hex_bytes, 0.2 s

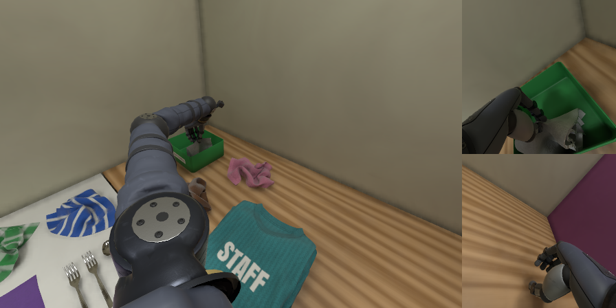R 466 473 -209, 16 98 6, 90 -17 40, 30, tips 15 24 124, 21 69 125, 4 70 125, -12 70 122, -27 72 109. L -160 466 781, 4 100 -3, 78 -5 -62, 0, tips 5 -36 123, 21 -46 124, 7 -54 127, -13 -50 123, -28 -49 109. Base. Head 63 35. Camera 591, 0 58 81, 100 0 0

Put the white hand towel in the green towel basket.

800800800800800800AFA80080080080080080080080080080080080080080080080A74A8888B280782EFFF800800800800800800800800800800800800800800800800800800800800
